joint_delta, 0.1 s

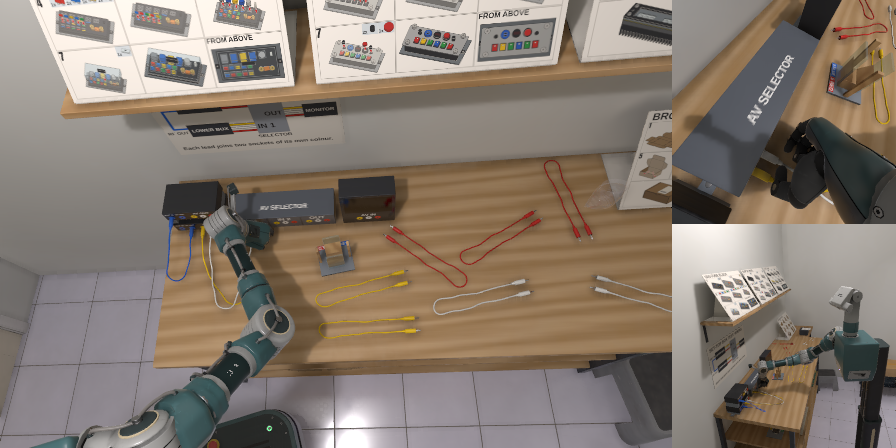R joints 37 34 -36 67 28 -83 126, 617 -321 35, 33 32 -89, -23 -88 -41, 11, tips 17 28 106, 18 65 108, 6 43 73, -10 40 63, -22 40 57. Torso joints 854. Base. Camera -11 -530 1276, 42 -3 -91, -27 -96 -10

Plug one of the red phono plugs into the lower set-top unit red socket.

R462538518598512455524499t500500500i500500500m500500501r500501502l500500502
